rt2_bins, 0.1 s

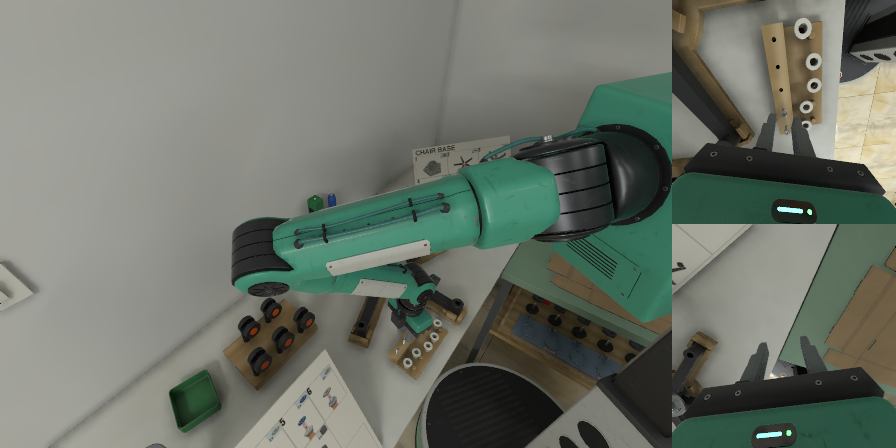R 452 -207 167, 0 0 -100, -45 -89 1, 47. L 212 339 83, 0 0 -100, -97 -23 0, 23. Base. Camera -168 610 852, 74 -19 -65, -30 -95 -5

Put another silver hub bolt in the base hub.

0 128 128 128 128 128 128 146 128 127 121 128 128 128 201 128 128 128
